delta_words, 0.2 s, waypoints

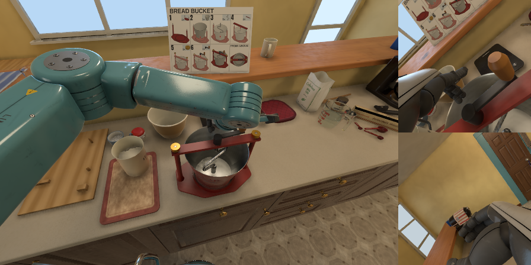R 483 62 355, 8 14 99, 100 0 -8, 40, tips 15 19 124, 21 74 125, 4 74 125. L 59 370 339, 0 100 0, 32 0 -95, 0, tips 54 -91 84, 17 -94 127, 6 -88 125. Base. Head 5 46. Camera 593, 0 72 70, 100 0 0

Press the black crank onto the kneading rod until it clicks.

R right 0t500501500i500500500m500500500 L down 7t468575537i500500500m501512500
